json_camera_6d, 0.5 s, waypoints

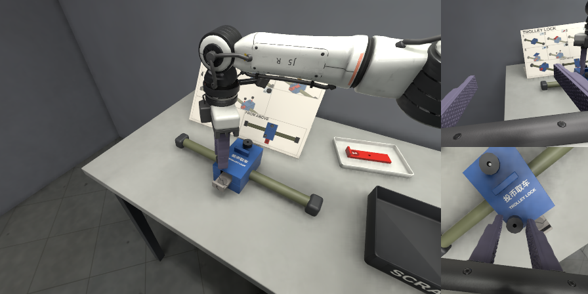R 2 25 508, 0 73 68, 17 67 -72, 39. L -430 -30 318, 54 -52 66, 84 35 -42, 128. Base. Camera 1252, 0 -73 -68
{"right": {"position": [0.002, 0.025, 0.508], "rotation": [0.985, -0.116, 0.124, 0.170, 0.674, -0.719], "gripper": 0.039}, "left": {"position": [-0.430, -0.030, 0.318], "rotation": [0.014, -0.780, -0.625, 0.840, 0.349, -0.416], "gripper": 0.128}, "base": [0.000, 0.000, 0.000]}

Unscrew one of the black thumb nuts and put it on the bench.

{"right": {"position": [0.002, 0.028, 0.510], "rotation": [0.985, -0.117, 0.125, 0.171, 0.674, -0.719], "gripper": 0.019}, "left": {"position": [-0.430, -0.030, 0.318], "rotation": [0.014, -0.780, -0.626, 0.840, 0.349, -0.416], "gripper": 0.128}, "base": [0.000, 0.000, 0.000]}
